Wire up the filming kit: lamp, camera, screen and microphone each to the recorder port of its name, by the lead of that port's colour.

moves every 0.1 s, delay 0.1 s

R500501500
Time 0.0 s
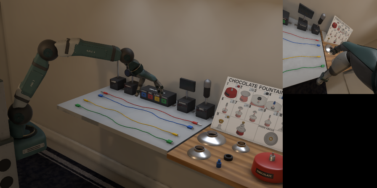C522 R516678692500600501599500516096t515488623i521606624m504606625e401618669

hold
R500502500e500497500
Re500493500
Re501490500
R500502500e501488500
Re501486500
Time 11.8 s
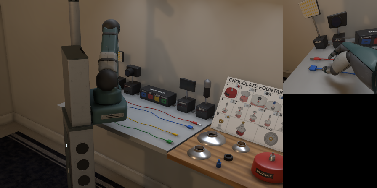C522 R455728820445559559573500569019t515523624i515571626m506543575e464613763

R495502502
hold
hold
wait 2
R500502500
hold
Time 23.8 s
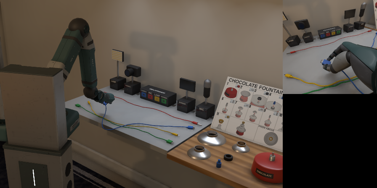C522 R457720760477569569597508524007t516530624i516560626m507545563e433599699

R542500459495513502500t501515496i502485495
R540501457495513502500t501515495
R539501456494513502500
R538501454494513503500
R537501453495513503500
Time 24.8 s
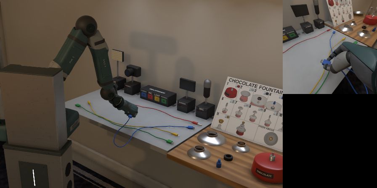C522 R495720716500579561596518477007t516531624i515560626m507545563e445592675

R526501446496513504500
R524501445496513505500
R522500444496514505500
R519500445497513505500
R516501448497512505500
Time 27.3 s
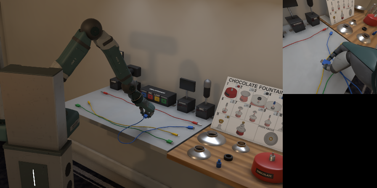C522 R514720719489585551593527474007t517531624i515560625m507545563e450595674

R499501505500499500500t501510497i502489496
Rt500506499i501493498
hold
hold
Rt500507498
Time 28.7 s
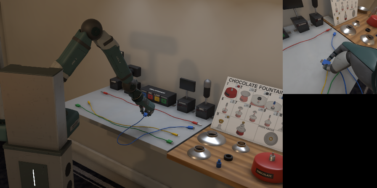C522 R514719723488585551593527477008t517530624i515560626m507545563e450596676

B503500502
hold
hold
hold
hold
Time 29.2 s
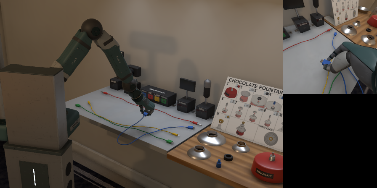C522 R514719724488585551594527477008t517530624i515560626m507545563e450596677

hold
hold
hold
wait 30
R501503502502501497500
R502506505505501495500
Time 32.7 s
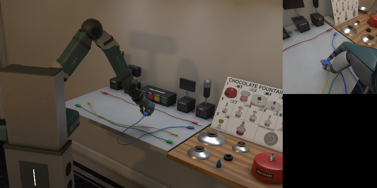C522 R514719724488585551594527477008t517530624i515560626m507545563e450596677

R503510508508502491500
R503512510510502489500
R504514512512503487500t500508498i501492498
R505514512513503486500t500507498i501493498
R505514512514502486500t500509498i501491498
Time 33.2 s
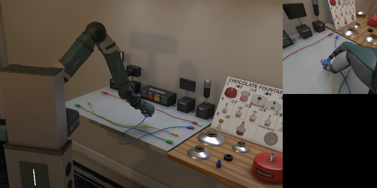C522 R516723728503578563596515477008t516530624i515560626m507545563e455601681

R504514512514502487500t500510497i501490496
R504515511513502489500t501512497i502488496
R504515509511501490500t501513496i502487495
R503515506507501493500t501512497i502489497
R501516503504500497500t500507498i501494498
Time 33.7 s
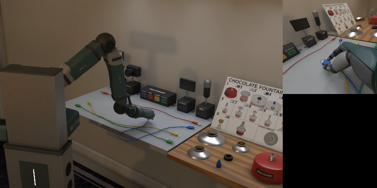C522 R519730734520560578597500475007t516530624i516560625m507545563e465616689

R500516501
R500514500i501493498
R500508500
hold
hold
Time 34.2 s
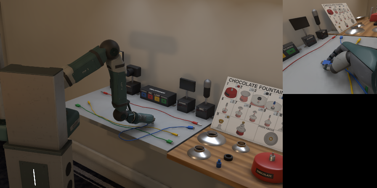C522 R519736735521557580597499475008t516530624i516561625m507545563e468623692

hold
Rt500504499i500496499
Rt500501500i500499500
Rt500498500i500502500
Rt500496500i500504500
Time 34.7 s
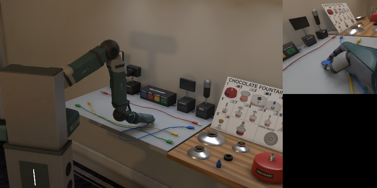C522 R519736735521557580597499475008t516530624i515561626m507545563e468623692

Rt500492500i500510500m500500502
Rm500498504
Rt500497500i500505500m500499507
Rt499500500m500499507
Rm500500506
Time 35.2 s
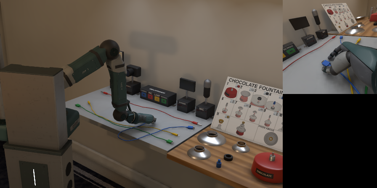C522 R519736735521557580597499475020t516522624i515571626m507543567e468623692

hold
hold
R500492499m499500501
R500482497500501500500
R501475485500503500500m500500501
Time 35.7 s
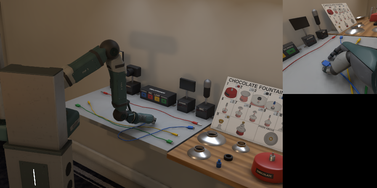C522 R519735735521557580597499475020t515523624i515571626m506543573e468622691

R500475472500505500500
R500478458501508499500
R500482449501510499500
R500487445500511500500
R501490444500512500500
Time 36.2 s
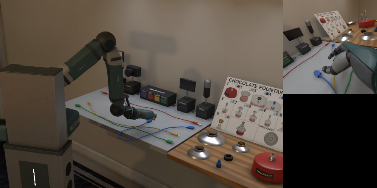C522 R520723719530556577594498465020t515523624i515571626m506543574e465611681

R501493443500512500500
R501495442500513500500
R500497442501514500500
R500499442501514499500
R501502444500513499500
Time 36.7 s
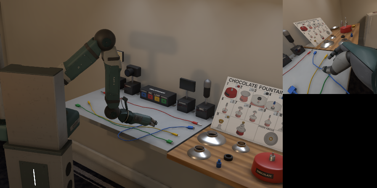C522 R520718691546555570584499446020t515523624i515571626m506543574e466606667

R501505448500513500500
R501506459500510500500
R501506472500507500500
R500504485
R500503494
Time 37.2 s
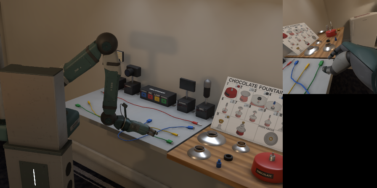C522 R521720668559555560572498431020t515523624i515571626m506543574e469607655

hold
hold
B500500501
B504500507
B510500519
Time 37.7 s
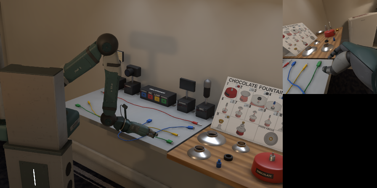C522 R521720667559555559571498430020t515523624i515571626m506543574e469607654

R500501501 B518501534
B526501548
R500501501 B532502559
B537502567
R500501501 B540503575
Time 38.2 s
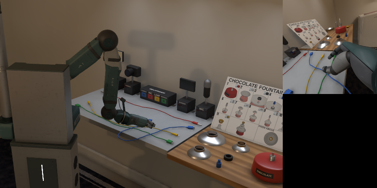C522 R517720696549555567581499442020t515523624i515571626m506543574e468607673

B543503578
R499501501 B543503580
B543503577
B540503574
B537503568
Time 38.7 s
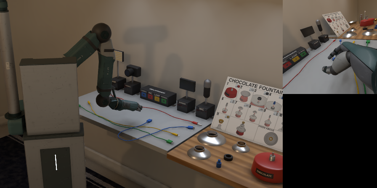C522 R498720747529555578594499466020t515523624i515571626m506543574e457607711

B532502558
R500501499 B526502546
R501501499 B518501533
B511501520
hold
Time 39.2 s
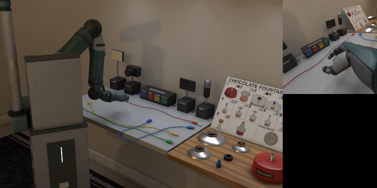C522 R479720776515555582599498483020t515523624i515571626m506543574e444607735

R501501499
hold
hold
hold
R504503492500502500500 B500500500
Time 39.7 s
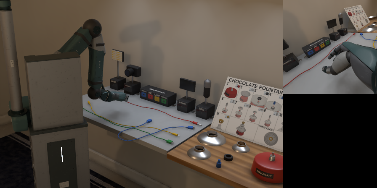C522 R478720776515555582599498483020t515523624i515571626m506543574e443607737

R510504483500505500500
R516506472501508500500
R521507464501511500500
R525509457500513500500
R526509454500513500500
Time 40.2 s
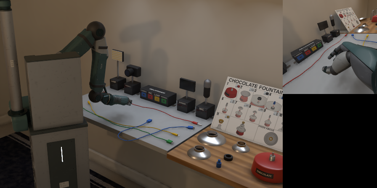C522 R486722764525554580596499471020t515523624i515571626m506543574e448609732

R527509453500514499500
R527509454501514499500
R527509454500514500500
R526509454500513500500
R525508455500512500500
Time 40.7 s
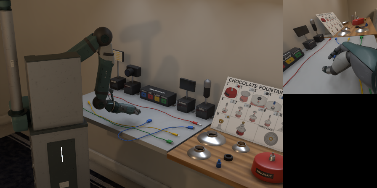C522 R500726741543554573586499450020t515523624i515571626m506543574e458614720

R523507459500511499500
R518506468500509500500
R512505478500506500500
R506503488
hold
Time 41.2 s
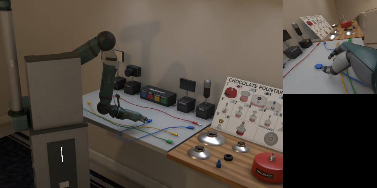C522 R510729726554553566578499437020t515523624i515571626m506543574e463617709

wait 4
R500501499
hold
hold
hold
R505503507500499500500
R510506514500497500500
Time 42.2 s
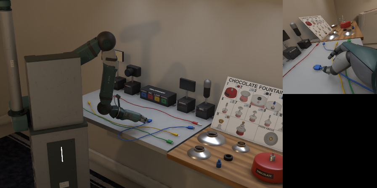C522 R510729725554553565578499437020t515523624i515571626m506543574e463617708

R513509519500496500500
R514510519500496500500
R512511516500497500500
R509512513500497500500
R506512509
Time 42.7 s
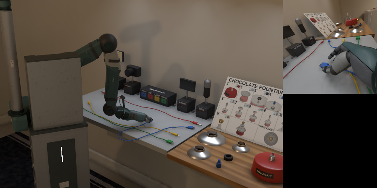C522 R516733734550553568581499442020t515523624i515571626m506543574e464621713

R504511506
R502507504
hold
R500502500500500500500
hold
Rt500505500i500494500
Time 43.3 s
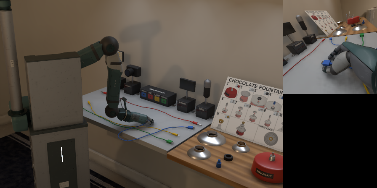C522 R518736736549553569582499443019t516523624i515571626m506543574e466625714

Rt499505500
Rt499505500i500493500
Rt499505500i500493500
Ri500493500
Rt499505500i501493500
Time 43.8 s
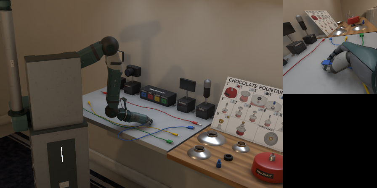C522 R518736736549553569582499443009t516529625i515562626m506543574e466625714

Rt499502499i500496499
Rt499508498i501492497m500500498
Rt500510497i502490496m500500497
Rt500507498i501494498m500500497
Rm500500497
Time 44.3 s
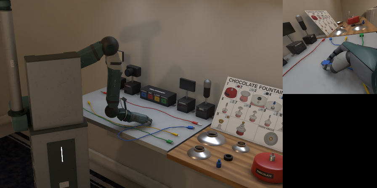C522 R518736736549553569582499443007t516529625i516560626m507543572e466625714

R500501500m500500497
Rm500500497
hold
Rm500500497
R500500500t500508498i501493498
R500492500t500509498i501492498m500500497
R499483502i501491497
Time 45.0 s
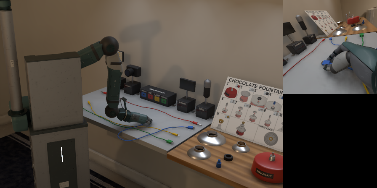C522 R518736736549553569582499443008t516529624i516560626m507544566e466624714

R494476511500497499500m500501498
R488474522500494499500m500501498
R483476532500492500500
R482479536501491500500
R484485531501493500500t501510497i502491497
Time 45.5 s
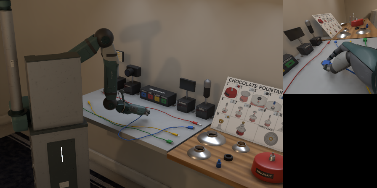C522 R513725743545553572586498448008t516529624i516560626m507545563e459614717

R489491522501495500500
R494496512500497500500
Rt501509498i501491497
hold
hold
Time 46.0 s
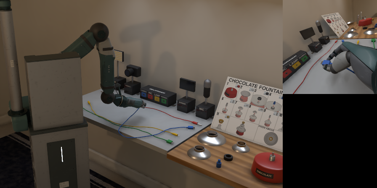C522 R508720753539553576589498455008t516530624i516560626m507545563e453609721

hold
hold
B503500499
B510500496
B522500491
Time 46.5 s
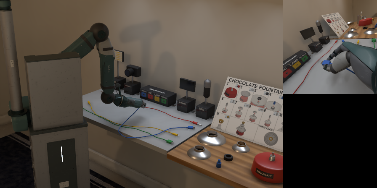C522 R508720753539552576589498455008t516530624i516560625m507545563e453609722

B534500486
B545499482
B554499478
B562499476
R500501500 B567498475
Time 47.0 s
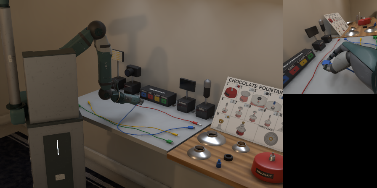C522 R504720767543552574587498450008t516530624i516560625m507545563e449609736

B570498473
B570498474
B569498476
B566498476
B560499479
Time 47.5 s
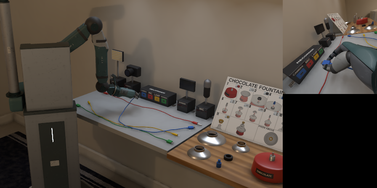C522 R500720790550552569582498442008t516530624i516560625m507545563e441609764

B552499482
R500501500 B542499484
B531499487
B519500494
B509500497
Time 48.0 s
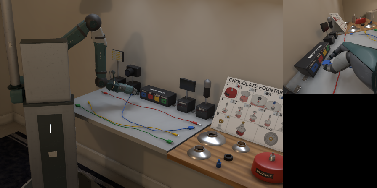C522 R498720805554553566578498438008t516530624i516560625m507545563e438609784

B507500489
B513499471
R500502500 B521499452
B527498441
B530498437
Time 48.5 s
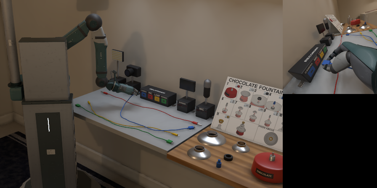C522 R501720800560552561572498431008t516530624i516560625m507545563e439609786

B529498440
R500501500 B523499451
B515499468
B506500486
R500501500
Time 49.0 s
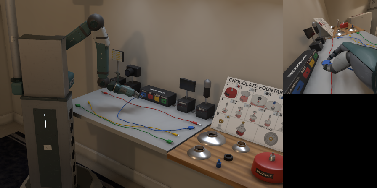C522 R505720789569553549559498419008t516530624i516560625m507545563e441609786

R500501501
hold
hold
hold
R500501501
R499504508500498500500
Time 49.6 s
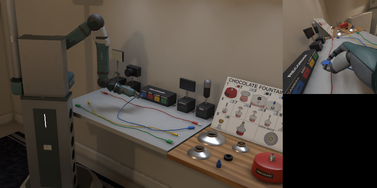C522 R505720789569552550559498419008t516530624i516560625m507545563e441609786

R497507517500496501500
R495511528501494501500
R494513536501492501500
R496516540501491501500
R500516538501492501500
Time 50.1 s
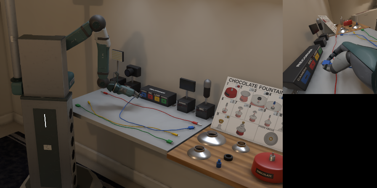C522 R503724800565553555565500424008t516530624i516560625m507545563e444612791

R504515529501494501500
R507511519500496501500t502509498i501492498
R505506509
R502502504500499500500
hold
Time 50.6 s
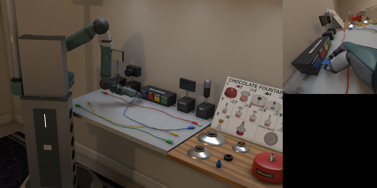C522 R504729812558553561572501431008t517530624i516560626m507545563e447617798

R500501500
hold
R502501502498499498500
R503501505497497497500
R504502506497497497500
R505502506498498498500
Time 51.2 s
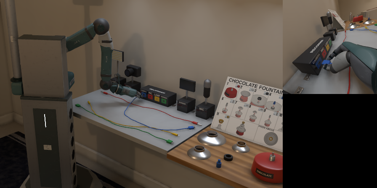C522 R505729813558553561573498432007t517530624i516561626m507545563e447618799

R505501506499498498500
R505500506
hold
R502501502t501510497i502489496
Rt501512496i502487495
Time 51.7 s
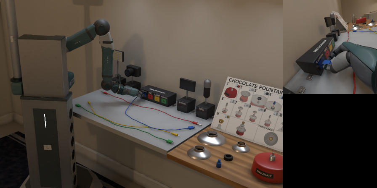C522 R507729816558553562575495434007t517530624i515561626m507545563e448619800

Rt501514496i502485495
Rt501519494i503481493
R503502504500499500500t503528489i506472487
R505502507t503530487i506470485
R506502509500498500500i506469485
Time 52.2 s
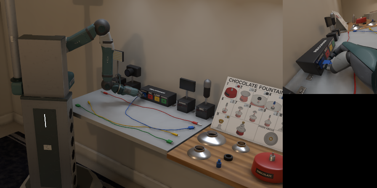C522 R507729816558553562575495434006t516531624i515560625m507545563e448619801

R507502509
R505502508
R504501506500499500500
hold
Rt504527489i507466484
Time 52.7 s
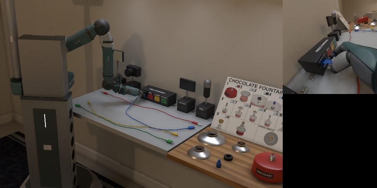C522 R508729818557553563576495435004t515534623i515562626m507545563e448619802

R504502506
R505502507
hold
R502502503
R498502499500501500500
R498502498
hold
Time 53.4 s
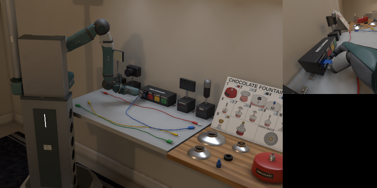C522 R508729818557553563576495435004t515534623i515562626m507545563e448619801

R499502499
R499502500
Rt502521492i505474489
R498502499t500507498i501491498
Rt500499500i500501500
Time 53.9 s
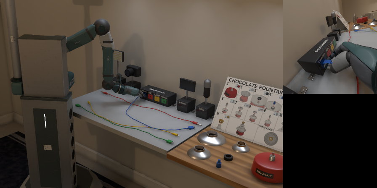C522 R508729818557553562576495435005t515534623i515562626m507545563e448619801

Rt500497500i500503500
Rt500495500i500504500
Rt500490501i500509499m500500502
Rt500493501i500507499m500499507
Ri500503499m499500507
